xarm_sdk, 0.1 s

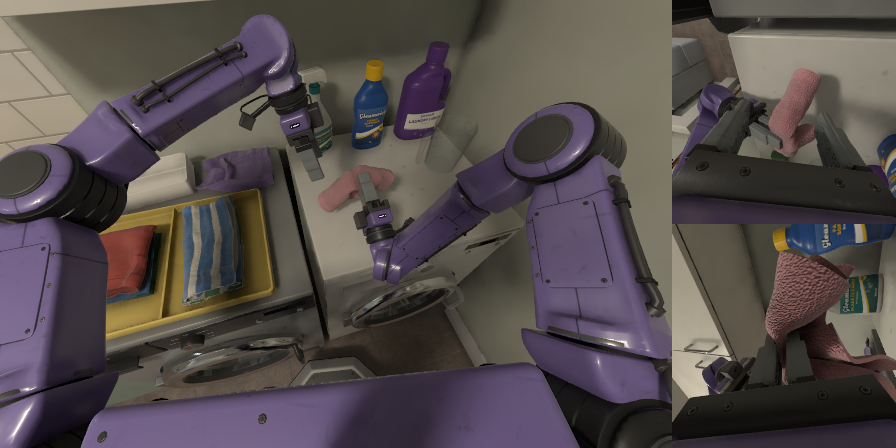R 534 -109 148, 91 18 37, 36 8 -93, 13. L 535 1 206, -17 -27 -95, 98 0 -18, 78. Base. Head -5 55. Camera 122 -7 561, 57 -5 -82, -9 -100 0
right.set_servo_cartesian([533.7, -108.6, 148.4, -68.2, 0.2, -78.9])
right.set_gripper_position(115)
left.set_servo_cartesian([535.1, 1.0, 205.9, -169.4, 15.5, 92.6])
left.set_gripper_position(705)
base.move(0.0, 0.0, 0.0)
head.move(-5.1, 54.9)

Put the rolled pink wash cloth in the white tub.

right.set_servo_cartesian([533.8, -108.6, 148.5, -68.0, 0.2, -78.9])
right.set_gripper_position(94)
left.set_servo_cartesian([549.3, -1.3, 192.0, -166.8, 24.6, 88.5])
left.set_gripper_position(718)
